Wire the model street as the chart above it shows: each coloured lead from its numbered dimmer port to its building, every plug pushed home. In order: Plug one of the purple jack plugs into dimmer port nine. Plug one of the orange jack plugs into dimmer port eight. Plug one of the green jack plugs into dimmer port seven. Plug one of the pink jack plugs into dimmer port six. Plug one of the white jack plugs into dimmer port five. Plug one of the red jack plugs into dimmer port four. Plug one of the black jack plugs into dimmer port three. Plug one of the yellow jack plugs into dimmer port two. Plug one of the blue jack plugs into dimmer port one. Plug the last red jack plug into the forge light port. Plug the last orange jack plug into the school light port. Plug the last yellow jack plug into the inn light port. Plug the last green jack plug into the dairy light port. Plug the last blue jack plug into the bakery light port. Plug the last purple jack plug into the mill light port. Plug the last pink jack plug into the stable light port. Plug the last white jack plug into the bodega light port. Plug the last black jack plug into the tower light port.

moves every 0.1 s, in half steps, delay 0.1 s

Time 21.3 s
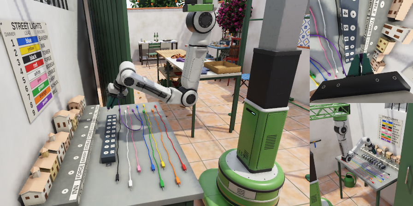C522 R436606493452585522418466454011e537593490

R467536596537502478500
R473546585535500476500
R482552566527498479500
R491554544518498487500
R496552525511498492500
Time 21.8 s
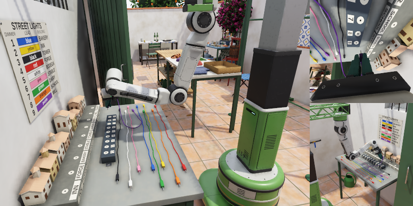C522 R429617516468582547414497448011e528591491

R500546514
R501536508
R503528504
R502516500
hold
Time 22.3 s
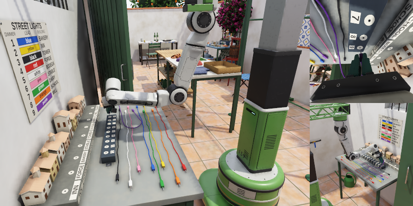C522 R429627519470582549415500448011e529591492

hold
R502504500
R502508500
R502508500
R502508500
